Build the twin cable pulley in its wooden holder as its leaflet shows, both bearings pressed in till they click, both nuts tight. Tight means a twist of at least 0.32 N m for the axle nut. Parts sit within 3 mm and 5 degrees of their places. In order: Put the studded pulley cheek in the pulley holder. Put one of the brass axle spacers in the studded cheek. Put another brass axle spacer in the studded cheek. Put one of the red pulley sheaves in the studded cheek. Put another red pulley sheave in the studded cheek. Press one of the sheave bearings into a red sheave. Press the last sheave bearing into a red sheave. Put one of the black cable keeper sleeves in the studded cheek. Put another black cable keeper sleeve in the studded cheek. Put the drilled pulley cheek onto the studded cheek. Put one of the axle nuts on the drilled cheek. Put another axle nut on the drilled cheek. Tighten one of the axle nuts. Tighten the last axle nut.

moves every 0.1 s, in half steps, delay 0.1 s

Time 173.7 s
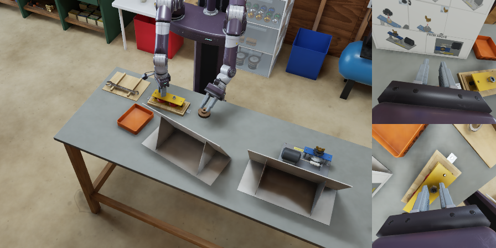C549 R471842598499600500458500591028e476737647 L526833558448556436422500563028e562743635

hold
hold
R501498502500500500472
hold
hold
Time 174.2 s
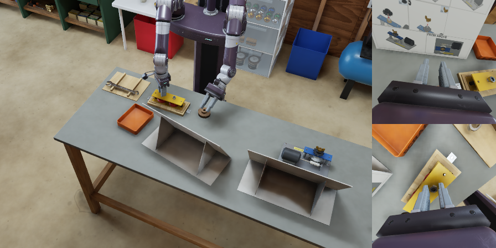C549 R471842598499600500458500591016e476736647 L526833558448556436422500563028e563743635

hold
R499498503500520500500
R499498503499564498500
R499498503497598499500
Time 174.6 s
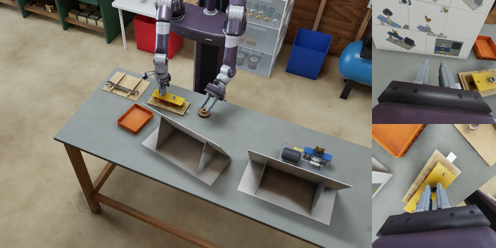C549 R471842598499600500463500593016e476736647 L526833558448556436422500563028e562743635

R499498503500610500500
R499498503499612498500
R499498503499612498500
R499498503499614498500
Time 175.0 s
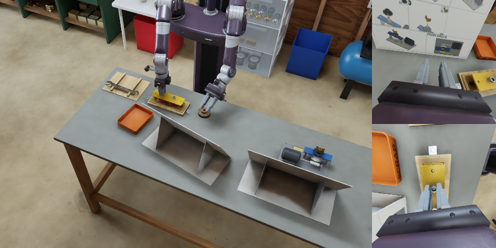C549 R471842598499600500539501592016e476736647 L526833558448556436422500563028e563743635

R500498504500612500500
R500498504499610498500
R500498504499612498500
R500498504499612498500
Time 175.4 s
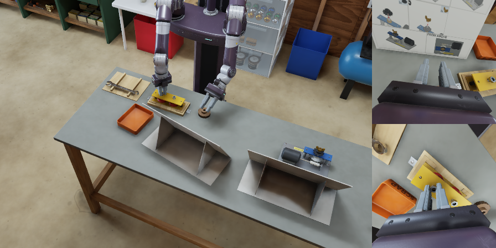C549 R471842598499600499594501533016e476736647 L526833558448556436422500563028e563743635

R501498504499612498500
R501498504499612498500
R501498504499612498500
R501498504499612496500
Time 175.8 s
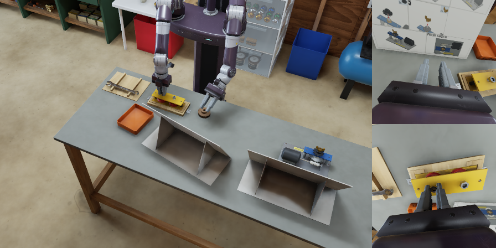C549 R471842598499600500588501452016e476736647 L526833558448556436422500563028e563743635

R501498504499612496500
R501498502499612498500
R501498502499612498500
R501498502497612499500
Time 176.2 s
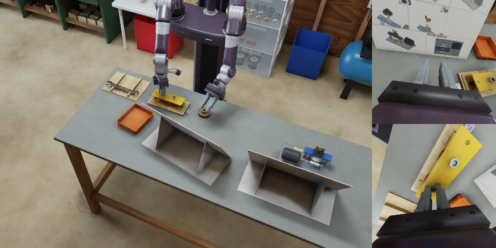C549 R471842598499600500523500403016e476736647 L526833558448556436422500563028e563743635

R501498502497612499500
R501498502497612499500
R501498502497614499500
R501498502499610498500
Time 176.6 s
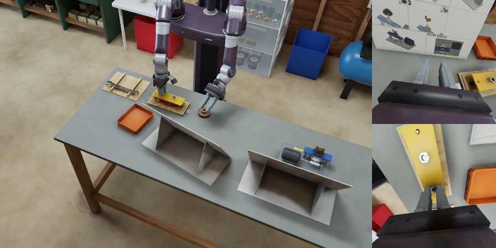C549 R471842598499600500443500418016e476736647 L526833558448556436422500563028e562743635

R501498502499612498500
R501498502497592499500
R500498500498548501500
R500498500500514500500
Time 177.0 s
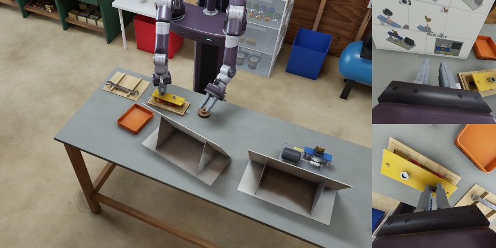C549 R471842598499600500402499481016e476736648 L526833558448556436422500563028e563743635

hold
hold
R500498500500498500511
hold
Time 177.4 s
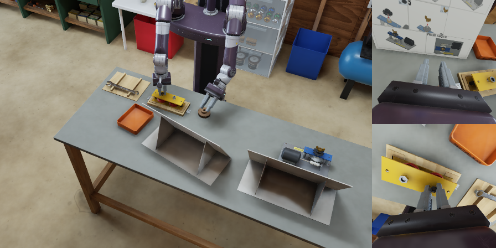C549 R471842598499600500401499487016e476737647 L526833559448556436422500563028e562743635

hold
hold
R500498504498478501500
R500498504498432501500
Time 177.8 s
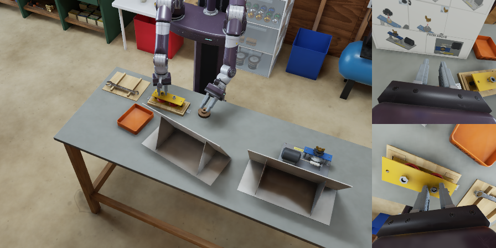C549 R471842598499600500401499485027e476737647 L526833558448556436422500563028e563743635

R501498502500398500500
R501498502500384500500
R499500503500382500500
R499498503501382502500
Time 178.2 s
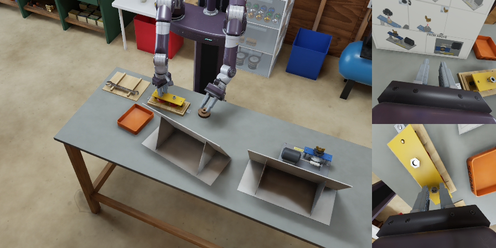C549 R471842598500600499437499422027e476736648 L526833558448556436422500563028e563743635

R499498503501384502500
R501498502500382500500
R501498502500384500500
R499498503501384502500
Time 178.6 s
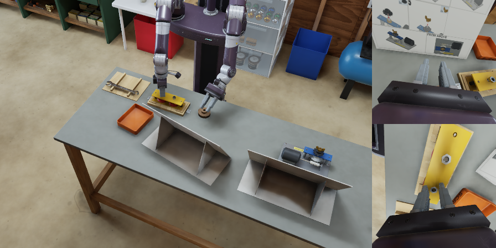C549 R471842598500600500519500402027e476737648 L526833558448556436422500563028e562743635

R499498503501382502500
R499498503500382500500
R499498503500382500500
R501498502501384502500
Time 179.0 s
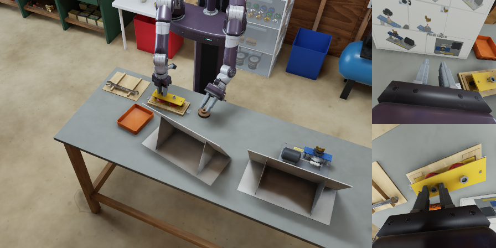C549 R471842598500600500588500452027e476737648 L526833558448556436422500563028e562743635

R501498502501384502500
R499498503501384502500
R499498503500384500500
R499498503500382500500
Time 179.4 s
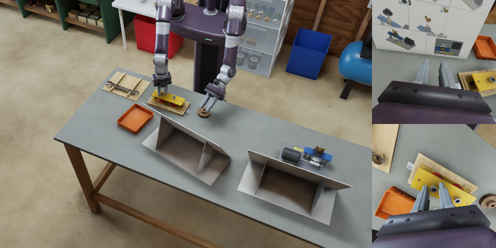C549 R471842598499600500593501536027e476737648 L526833558448556436422500563028e562743635

R499498503501384502500
R501498502499384503500
R501498504500384500500
R500498504500382500500
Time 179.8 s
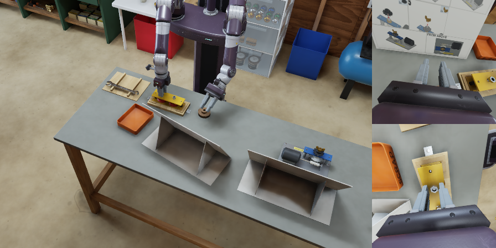C549 R471842598499600500533501595027e476737648 L526833558448556436422500563028e562743635

R499498503501382502500
R499498503499384503500
R501500502500404500500
R501498502500450500500
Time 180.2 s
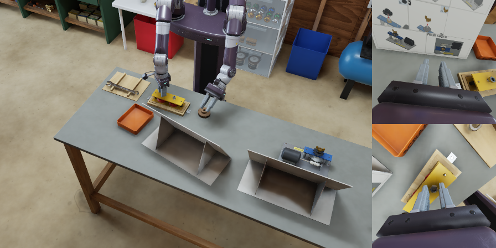C549 R471842598499600500450500587027e476737648 L526833558448556436422500563028e562743635

R499498503500486500500
R499498503
hold
R501498502498500501473
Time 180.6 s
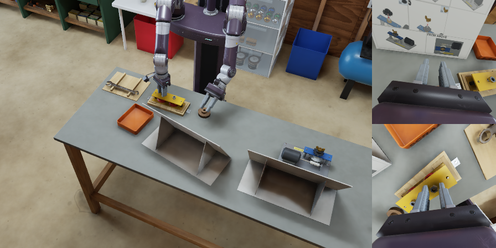C549 R471842598499600500439500579027e476737648 L526833558448556436422500563028e562743635

hold
hold
hold
R499498503500522500500
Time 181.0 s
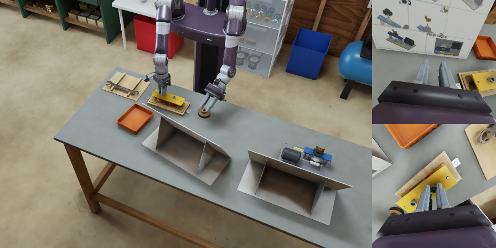C549 R471842598499600499439500579016e476737648 L526833558448556436422500563028e562743635

R499498503499568498500
R499498503499604498500
R499498503499616498500
R499498503499616498500
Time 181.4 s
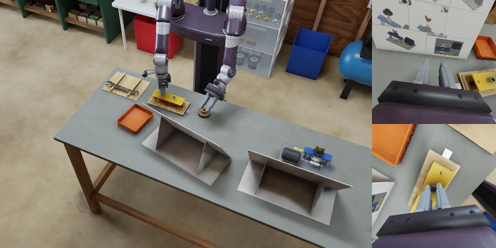C549 R471842598499600500489500599016e476737648 L526833558448556436422500563028e563743635

R499498503499616498500
R499498503499618498500
R499498503499618498500
R499498503499618498500
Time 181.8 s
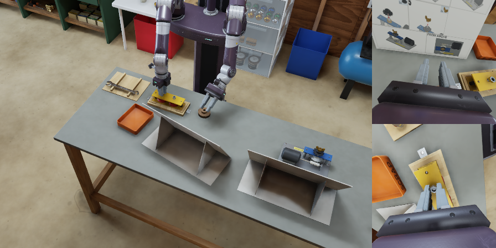C549 R471842598499600500569501572016e476737648 L526833558448556436422500563028e563743635

R499498503499618498500
R499498503499618498500
R499498503499616498500
R499498503499616498500
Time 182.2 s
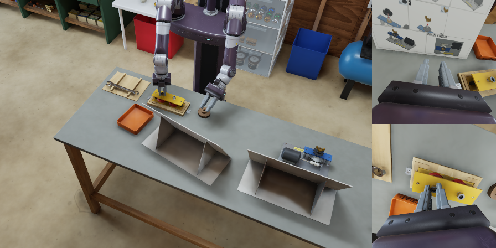C549 R471842598499600500600501493016e476737648 L526833558448556436422500563028e563743635

R501498502499616498500
R501498502499618498500
R501498502499618498500
R501498502497616499500
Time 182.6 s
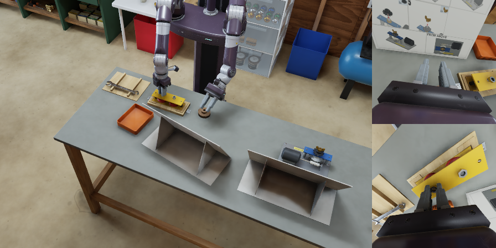C549 R471843598499600500559501419016e476738648 L526833558448556436422500563028e562743635

R501498502497616499500
R501498502497618499500
R501498502497618499500
R501498502497618499500
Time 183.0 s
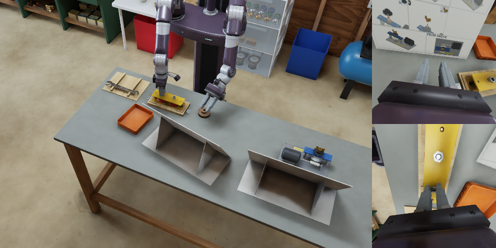C549 R471843598499600500476500403016e476738648 L526833558448556436422500563028e562743635

R501498502497616499500
R501498502497616499500
R501498502497618499500
R501498502499596498500
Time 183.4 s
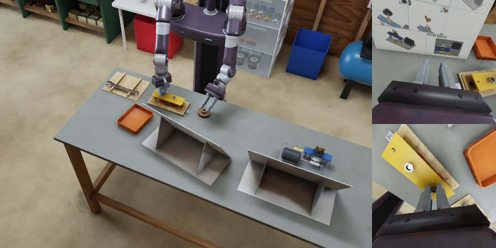C549 R471843598499600500410499456016e476738648 L526833558448556436422500563028e562743635

R501498502499548498500
hold
R501498502500502500500
hold
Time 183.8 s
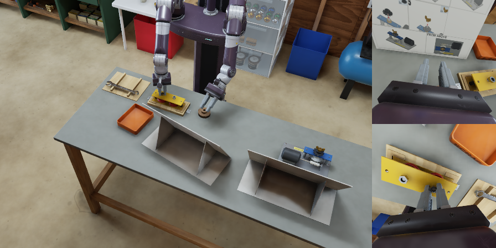C549 R471843598500600500401500487016e476738648 L526833558448556436422500563028e563743635

hold
R501498502500500500511
hold
hold
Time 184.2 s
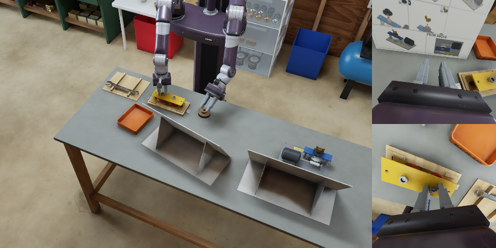C549 R471843598499600500401499488027e476738648 L526833558448556436422500563028e562743635

hold
R499498503498478501500
R499498503498432501500
R499498503500396500500
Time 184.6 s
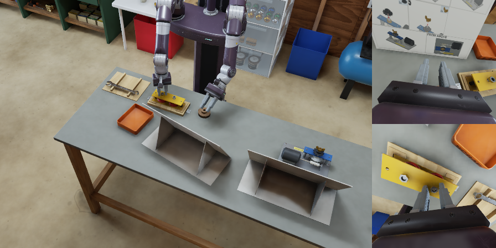C549 R471843598499600499406499466027e476737648 L526833558448556436422500563028e563743635

R499498503501384502500
R499498503501382502500
R501498502500384500500
R501498502500384500500
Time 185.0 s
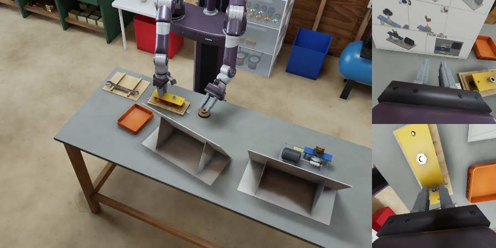C549 R471843598499600500455499411027e476738648 L526833558448556436422500563028e563743635

R499498503501382502500
R499498503501382502500
R499498503500384500500
R499498503500382500500
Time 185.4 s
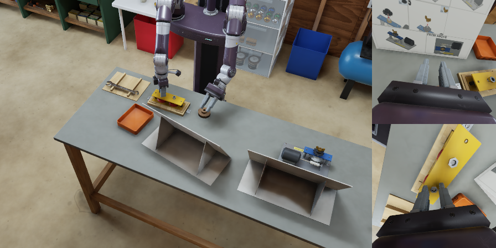C549 R471843598499600499540500408027e476738648 L526833558448556436422500563028e562743635

R501498502501382502500
R501498502501384502500
R499498503501384502500
R499498503501384502500
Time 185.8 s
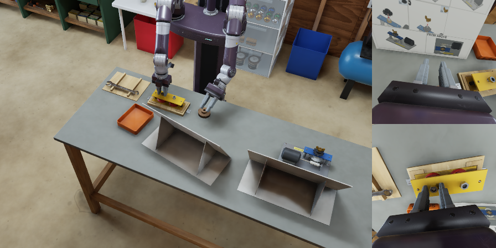C549 R471843598499600499596500472027e476738648 L526833558448556436422500563028e562743635

R499498503501384502500
R501500504500382500500
R501500502500382500500
R499498503501382502500
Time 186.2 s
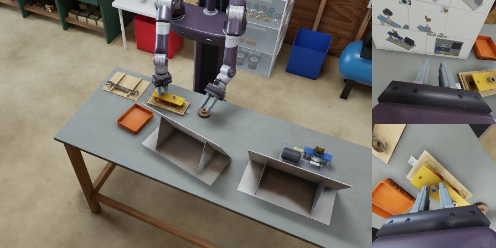C549 R471843598500600499583500555027e476738648 L526833558448556436422500563028e562743635

R499498503501384502500
R501498502501384502500
R499498503501382502500
R499498503500382500500
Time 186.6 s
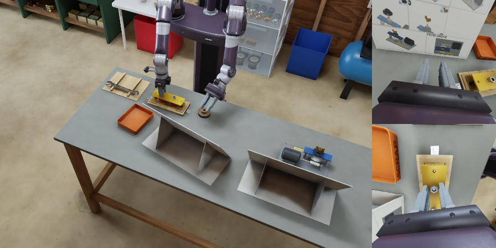C549 R471843598499600500512500599027e476738648 L526833558448556436422500563028e562743635

R499498503500384500500
R501498502498406501500
R501498502498450501500
hold
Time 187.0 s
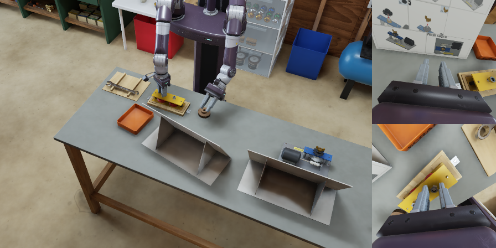C549 R471843598499600500441500581027e476738648 L526833558448556436422500563028e562743635

hold
R499498503500502500473
hold
hold
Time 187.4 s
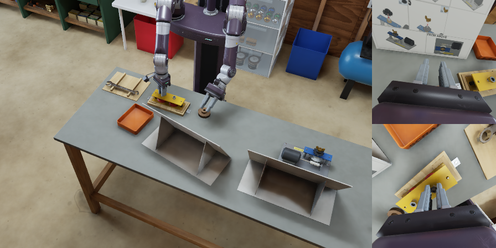C549 R471843598499600500440500580016e476738649 L526833558448556436422500563028e562743635

hold
R499498503500504500500
R499498503500544500500
R499498503499590498500
R499498503499612498500
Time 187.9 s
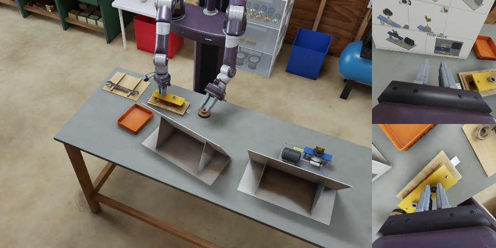C549 R471843598499600500451500587016e476738648 L526833558448556436422500563028e563743635

R499498503499616498500
R499498503499616498500
R499498503499618498500
R499498503500618500500
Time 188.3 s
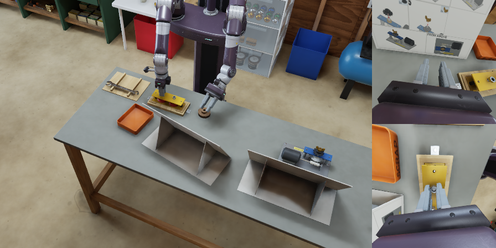C549 R471843598500600500532500595016e476738649 L526833558448556436422500563028e563743635

R499498503500618500500
R501498502499618498500
R501498502499616498500
R499498503499616498500
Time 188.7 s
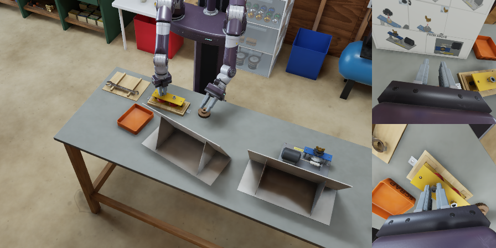C549 R471843598499600500593501536016e476738649 L526833558448556436422500563028e562743635

R499498503499618498500
R499498503497618499500
R501498502497616499500
R501498502499616498500
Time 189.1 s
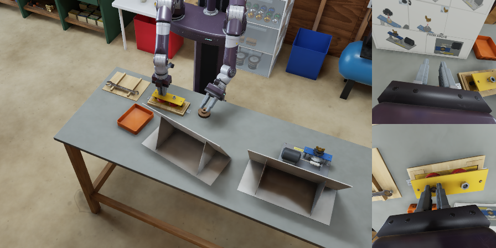C549 R471843598499600500587501451016e476738649 L526833558448556436422500563028e562743635

R501498502499618498500
R501498502497618499500
R501498502497616499500
R501498502497616499500
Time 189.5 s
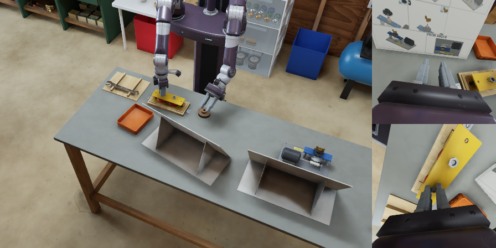C549 R471843598499600500519500402016e476739649 L526833558448556436422500563028e562743635

R501498502497616499500
R501498502497616499500
R501498502497618499500
R501498502499618498500
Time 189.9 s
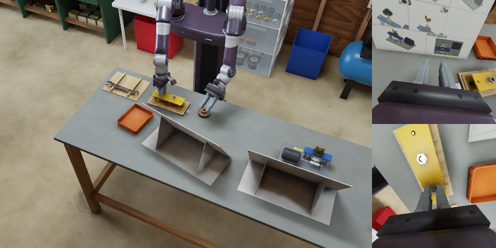C549 R471843598499600500438499422016e476739649 L526833558448556436422500563028e562743635

R501498502499612498500
R501498502497574499500
Re499496492
R501498502500504500500
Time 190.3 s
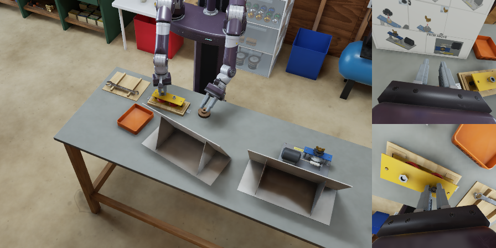C549 R471843598499600500401499485016e476739649 L526833558448556436422500563028e562743635

R501498502500500500500
hold
R501498502500500500511
hold
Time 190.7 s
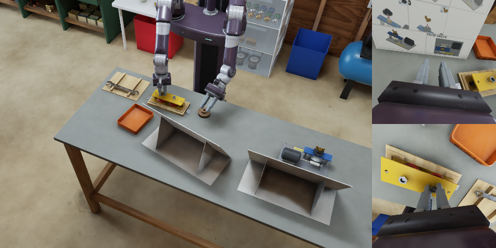C549 R471843598499600500401499487016e476738648 L526833558448556436422500563028e562743635

R499498503500494500500
R499498503500456500500
R499498503500412500500
R499498503500390500500
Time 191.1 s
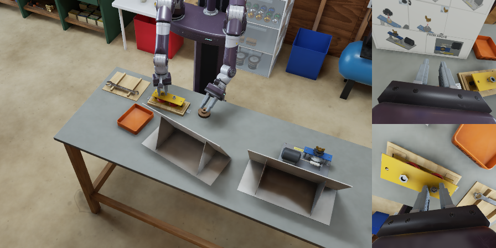C549 R471843598499600500403499474027e476738648 L526833558448556436422500563028e563743635

R499498503500384500500
R501498502500382500500
R501498502501384502500
R500500504501384502500
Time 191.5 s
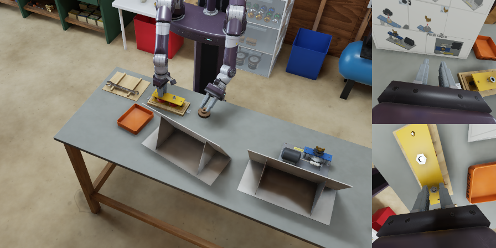C549 R471843598500600500455500411027e476738648 L526833558448556436422500563028e563743635

R500500504500382500500
R499498503500384500500
R499498503500382500500
R499498503501382502500
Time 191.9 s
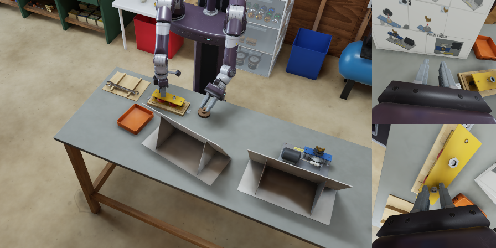C549 R471843598499600500549500413027e476738649 L526833558448556436422500563028e563743635

R501498502501382502500
R501498502501384502500
R499498503500384500500
R499498503500384500500
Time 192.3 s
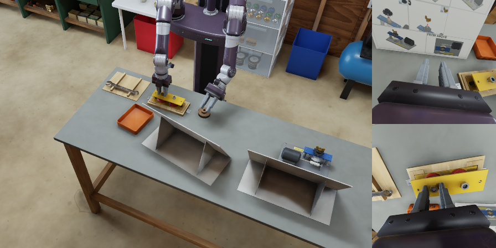C549 R471843598499600500596501471027e476738649 L526833558448556436422500563028e562743635

R499498503501382502500
R501498502501382502500
R501498502500382500500
R501498502500384500500
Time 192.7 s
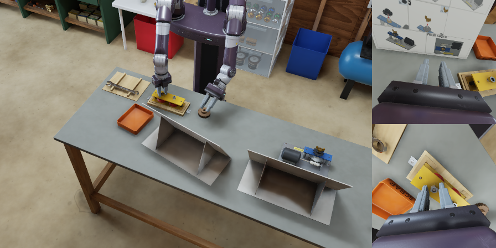C549 R471843598499600500583500555027e476739649 L526833558448556436422500563028e562743635

R499498503499384503500
R499498503499382503500
R499498503500382500500
R501498502500382500500
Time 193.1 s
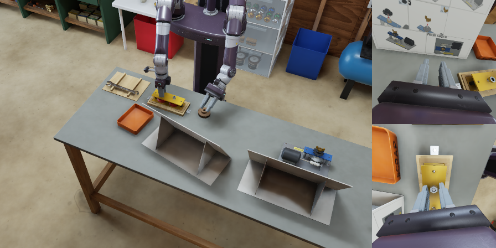C549 R471843598499600500501500600027e476739649 L526833558448556436422500563028e562743635

R501498502501388502500
R499498503501426502500
R499498503500472500500
hold
